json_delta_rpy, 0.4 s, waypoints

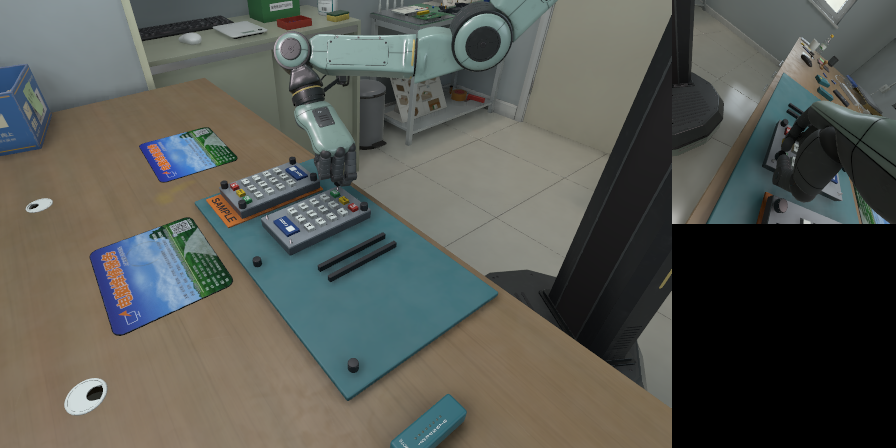R 601 -25 55, 1 1 -100, -40 92 1, 0, tips 22 42 129, 25 69 131, 8 53 77, -14 50 68. Base. Camera 656 705 522, -6 -78 -62, -100 9 -2

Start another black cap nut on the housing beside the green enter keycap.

{"arm": {"position": {"x": 0.3, "y": -5.5, "z": -1.8}, "rotation": {"roll": -0.9, "pitch": 0.6, "yaw": 1.1}, "thumb": {"thumb_x": 1.0, "thumb_y": 2.0, "thumb_z": -1.0}, "index": {"index_x": 0.0, "index_y": -2.0, "index_z": -1.0}, "middle": {"middle_x": 0.0, "middle_y": 0.0, "middle_z": 1.0}, "ring": {"ring_x": 0.0, "ring_y": 0.0, "ring_z": 2.0}}}
